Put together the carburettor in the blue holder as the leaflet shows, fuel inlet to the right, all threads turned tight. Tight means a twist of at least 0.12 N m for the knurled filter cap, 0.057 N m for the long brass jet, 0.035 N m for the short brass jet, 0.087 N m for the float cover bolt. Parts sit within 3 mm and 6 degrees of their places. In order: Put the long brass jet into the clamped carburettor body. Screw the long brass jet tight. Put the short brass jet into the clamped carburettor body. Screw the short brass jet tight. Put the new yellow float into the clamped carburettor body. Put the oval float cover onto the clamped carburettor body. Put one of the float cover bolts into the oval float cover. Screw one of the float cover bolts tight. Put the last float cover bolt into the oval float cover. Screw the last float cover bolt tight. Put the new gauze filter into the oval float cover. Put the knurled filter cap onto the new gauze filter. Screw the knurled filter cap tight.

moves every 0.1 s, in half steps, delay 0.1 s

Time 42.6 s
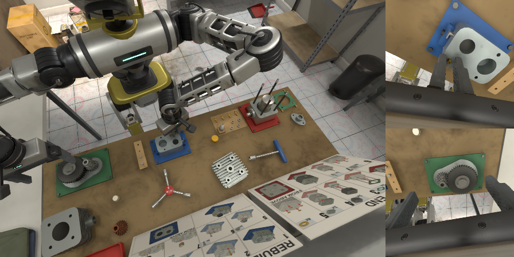C563 R398630284500600500411500453110e335598312 L482667330500600500430500429013e544580347

L500500500500384500500e498498499
L500500500500384500500
L500500500500382500500
L500500500500382500500e498500499
L500500500500384500500
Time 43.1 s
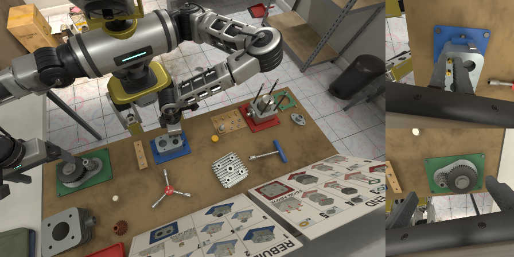C563 R398630284500600500411500453110e335598312 L482667330500600500531500405013e545581347

L500500500500384500500
L500500500500384500500e498500499
L500500500500384500500
L500500500500382500500
L500500500500382500500e500498500
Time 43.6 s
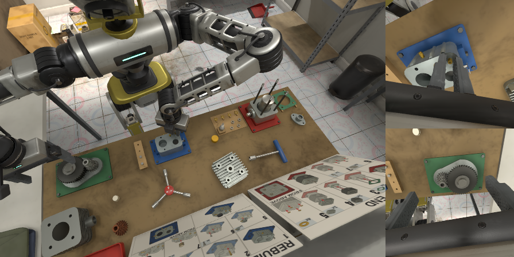C563 R398630284500600500411500453110e335598312 L482667330500600500600500494013e545581347

L500500500500384500500
L500500500500384500500
L500500500500392500495e502500501
L500500500500432500500
L500500500500474500500
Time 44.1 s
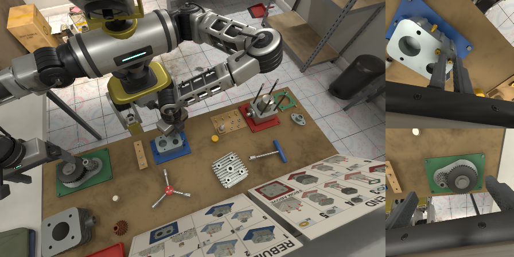C563 R398630284500600500411500453110e335598312 L482667330500600500557500582007e545581346

L500500500500496500497
hold
hold
L500500500500508500500
L500500500500548500500
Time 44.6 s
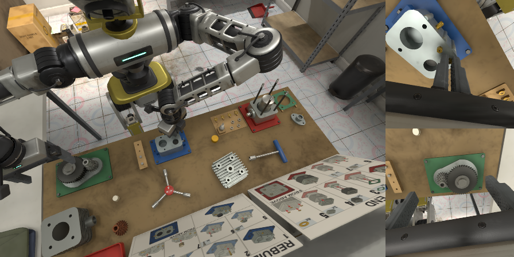C563 R398630284500600500411500453110e335598312 L482667330500600500553500585006e545581346

L500500500500592500500e500498500
L500500500499614502500
L500500500500616500500
L500500500500616500500e498498499
L500500500500618500500
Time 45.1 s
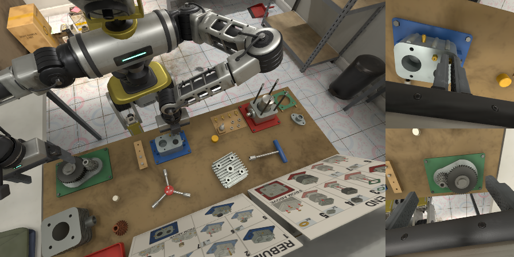C563 R398630284500600500411500453110e335598312 L482667330500600500597500523006e545581347

L500500500500618500500
L500500500500616500500e494496499
L500500500500616500500
L500500500501618498500
L500500500500618500500
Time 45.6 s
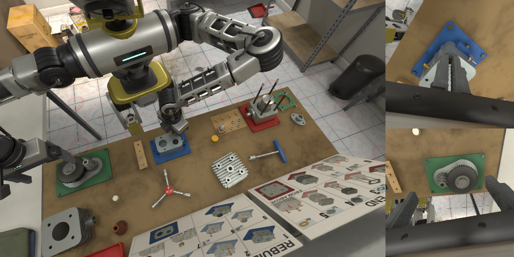C563 R398630284500600500411500453110e335598312 L482667330500600500556500417006e545580347

L500500500500618500500e498498499
L500500500500616500500
L500500500500616500500
L500500500500618500500e500498500
L500500500500618500500
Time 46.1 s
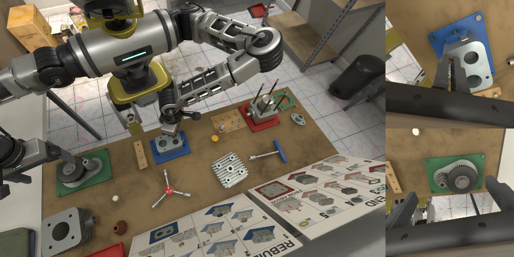C563 R398630284500600500411500453110e335598312 L482667330500600500462500407006e545581347

L500500500500616500500
L500500500500616500500e500500500
L500500500500618500500
L500500500500618500500e494496499
L500500500500616500500
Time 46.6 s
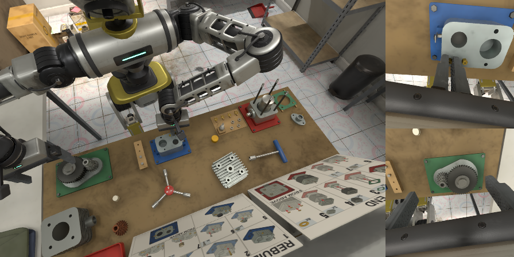C563 R398630284500600500411500453110e335598312 L482667330500600500400500503006e544580346

L500500500500616500500
L500500500500618500500e498498499
L500500500500610500500
L500500500502568501500
L500500500502524501510
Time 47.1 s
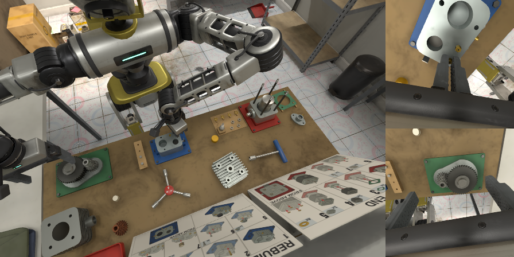C563 R398630284500600500411500453110e335598312 L482667330500600500445500584006e544580346

L500500500500504500507
hold
hold
hold
hold
L500500500500452500500
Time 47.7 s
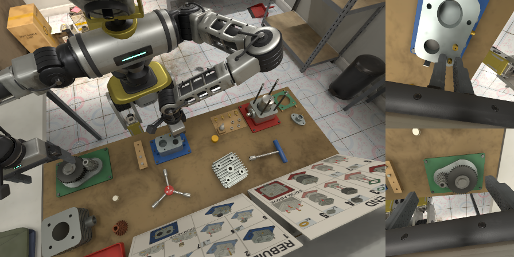C563 R398630284500600500411500453110e335598312 L482667330500600500455500589013e545580346

L500500500500402500500e500500500
L500500500500384500500
L498500499500384500500e498498499
L500502500500382500500
L500500500500382500500
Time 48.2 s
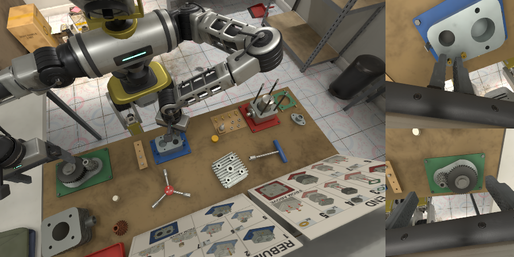C563 R398630284500600500411500453110e335598312 L482667330500600500400500509013e545580347

L500500500500384500500e500500500
L500500500500384500500
L500500500501382498500e496496498
L500500500501382498500
L500500500500384500500
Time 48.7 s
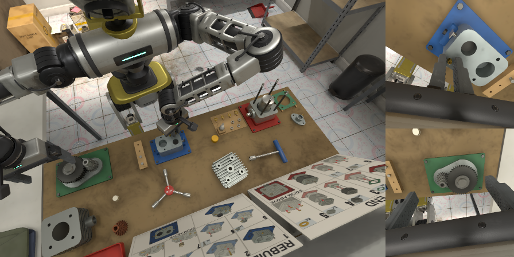C563 R398630284500600500411500453110e335598312 L482667330500600500447500416013e544580346

L500500500500384500500e500500500
L500500500500384500500
L500500500498382499500
L500500500500382500500e500502500
L500500500500384500500
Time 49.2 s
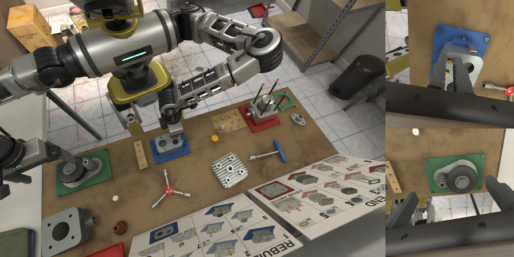C563 R398630284500600500411500453110e335598312 L482667330500600500541500409013e545581347

L500500500500384500500e500500500
L499500502500382500500
L500500500500382500500e500500500
L500500500500384500500
L500500500500384500500e500500500
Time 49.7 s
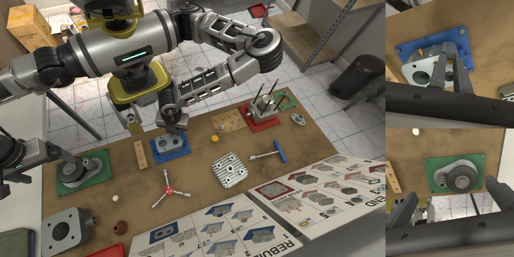C563 R398630284500600500411500453110e335598312 L482667330500600500600500494013e545581346

L500500500500382500500
L500500500500382500500e500498500
L500500500500392500495
L500500500500432500500
hold
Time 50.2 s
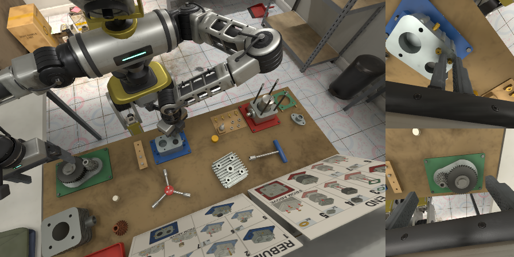C563 R398630284500600500411500453110e335598312 L482667330500600500557500582007e545581346

L500500500500496500497
hold
hold
L500500500500508500500
L500500500500550500500
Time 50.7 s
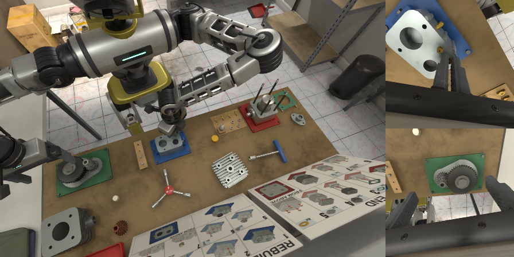C563 R398630284500600500411500453110e335598312 L482667330500600500554500584006e545581346

L500500500500594500500e500498500
L500500500500612500500
L500502500500616500500e500496500
L500500500500616500500
L500500500500616500500
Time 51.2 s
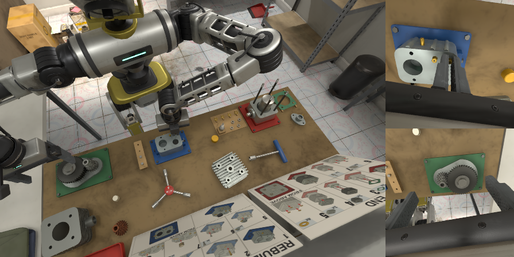C563 R398630284500600500411500453110e335598312 L482667330500600500600500501006e545581346

L500500500500618500500e500496500
L500500500500618500500
L500502500500616500500
L500502500500616500500e496498500
L500502500500618500500
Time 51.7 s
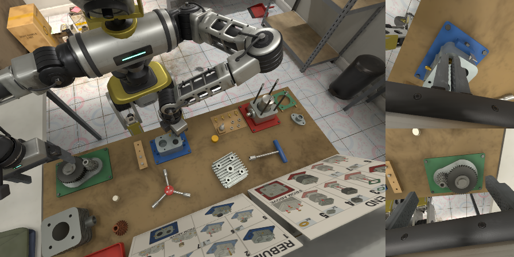C563 R398630284500600500411500453110e335598312 L482667330500600500556500417006e545581347

L500500500500618500500
L500500500500616500500
L500502500501616498500e497496496
L500500500500616500500
L500500500500618500500
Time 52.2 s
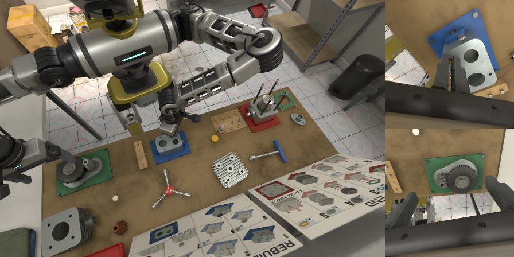C563 R398630284500600500411500453110e335598312 L482667330500600500452500412006e545580347

L500500500500618500500e498500499
L500500500500616500500
L500500500500616500500e494496499
L500500500500618500500
L500500500500618500500
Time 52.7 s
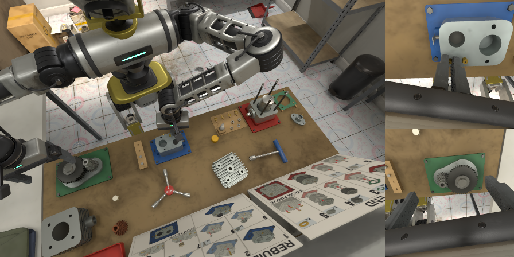C563 R398630284500600500412500453110e335598312 L482667330500600500401500513006e544580346

L500500500500616500500e498498499
L500500500500616500500
L500500500500608500500
L500500500500568500500
L500500500500526500510
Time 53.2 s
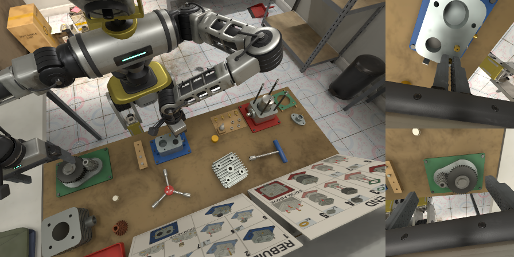C563 R398630284500600500411500453110e335598312 L482667330500600500450500586006e544580346

L500500500500504500507
hold
hold
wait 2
L500500500500454500500e498496499
L500500500500406500500
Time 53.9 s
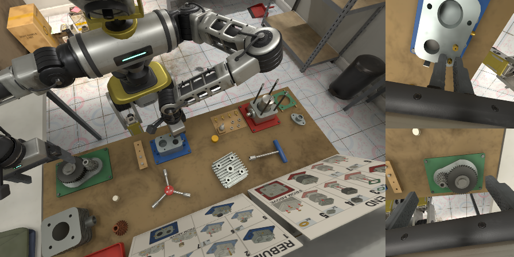C563 R398630284500600500411500453110e335598312 L482667330500600500454500589013e545580346

L500500500500390500500e500500500
L500502500500388500500
L500500500500388500500e500500500
L500500500500388500500
L500500500500388500500e500500500
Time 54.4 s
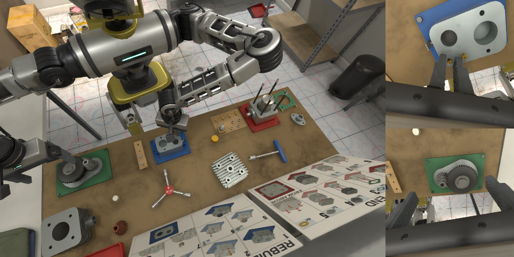C563 R398630284500600500411500453110e335598312 L482667330500600500401500513013e545580346

L500500500500388500500
L500500500500388500500e496496500
L500500500500388500500
L500500500500388500500
L500500500500388500500
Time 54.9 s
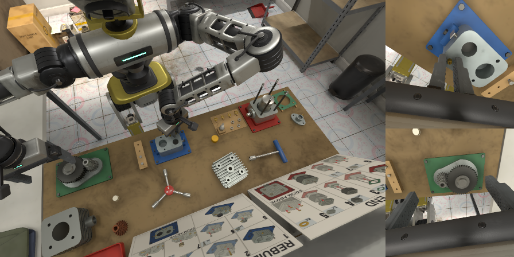C563 R398630284500600500411500453110e335598312 L482667330500600500440500420013e544580347

L500500500500388500500e496498498
L500500500500388500500
L500500500500388500500
L500500500500386500500e498502499
L500500500500386500500
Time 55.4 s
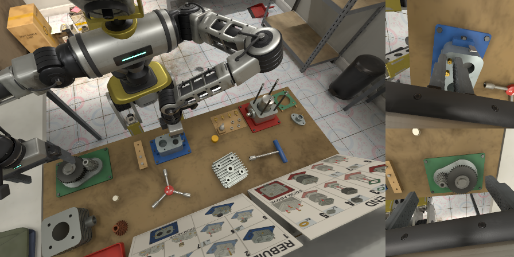C563 R398630284500600500411500453110e335598312 L482667330500600500549500413013e545581347

L500500500500388500500
L500500500500388500500e498500499
L500500500500396500487
L500500500500434500500
hold
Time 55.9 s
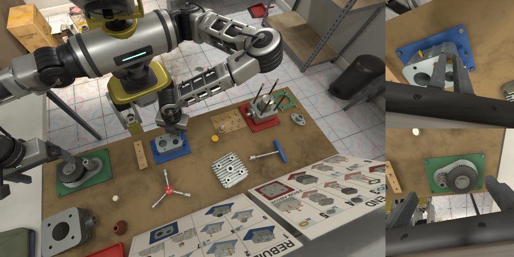C563 R398630284500600500411500453110e335598312 L482667330500600500599500486012e545581346

hold
L500500500500508500500
L500500500500544500500
L500500500500586500500e494496499
L500500500500604500500
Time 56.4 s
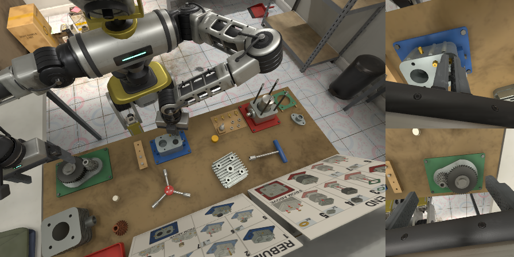C563 R398630284500600500411500453110e335598312 L482667330500600500599500483006e545581347

L500500500500606500500
L500500500500608500500
L500500500500608500500e496496498
L500500500500608500500
L500500500501608498500
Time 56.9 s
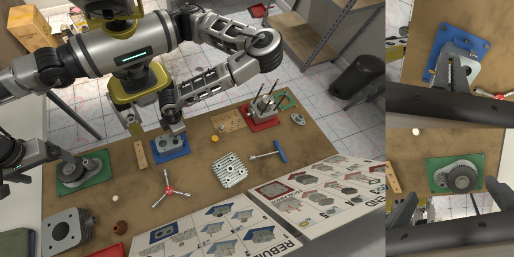C563 R398630284500600500411500453110e335598312 L482667330500600500540500408006e545581347

L500500500500608500500
L500500500500608500500e496496500
L500500500500608500500
L500500500500608500500
L500500500500606500500e498498499
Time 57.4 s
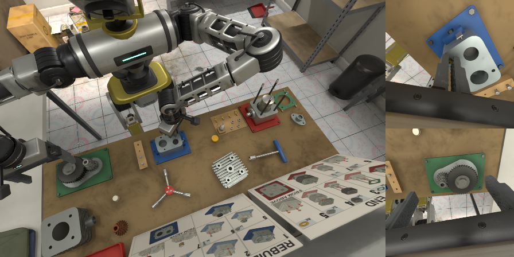C563 R398630284500600500411500453110e335598312 L482667330500600500435500424006e545581347

L500500500500606500500
L500500500500608500500
L500500500500602500500e498498499
L500500500500564500500
L498500499500524500510
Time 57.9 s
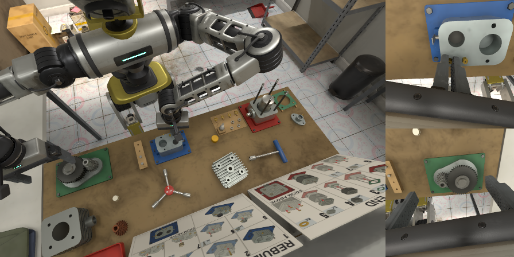C563 R398630284500600500411500453110e335598312 L482667330500600500400500501006e544580346

L498500499500504500506
hold
hold
hold
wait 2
L502476501500482500500
